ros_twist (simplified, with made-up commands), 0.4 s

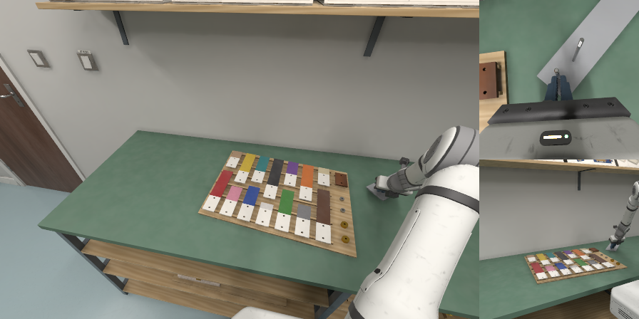R 697 -311 32, 55 -9 -83, -16 -99 1, 6. Base. Camera 9 166 698, 75 15 -65, 19 -98 0

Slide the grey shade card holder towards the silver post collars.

twist: {linear: {x: -0.160, y: 0.028, z: 0.000}, angular: {x: 0.00, y: 0.00, z: 0.22}}
gripper: {position: 0.000}
cmd_vel: {linear: {x: 0.000, y: 0.000}, angular: {z: 0.000}}
